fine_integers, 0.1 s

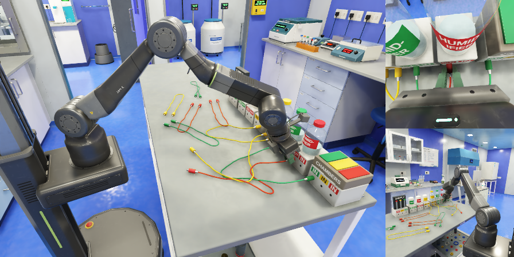R 689 -411 38, 46 -9 -88, -19 -98 0, 13. Base. Camera 124 -812 547, 37 76 -53, 90 -44 -2
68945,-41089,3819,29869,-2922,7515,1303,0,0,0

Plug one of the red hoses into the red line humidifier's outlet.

68783,-41075,3695,29893,-2914,7464,2530,-24,7,-5
